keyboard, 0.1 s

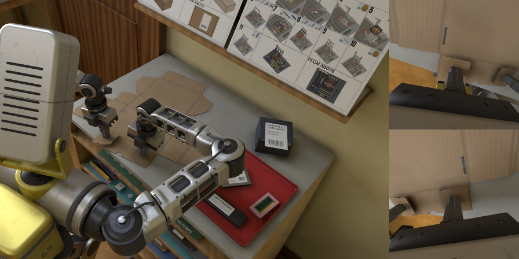R -107 907 747, -12 99 6, 88 14 -46, 0. L -244 907 818, 13 99 -7, 88 -14 -45, 0. Base. Camera 929, 5 72 69, 100 -7 0

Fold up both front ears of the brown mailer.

R> d10 r20 s3 L> a8 r20 w6
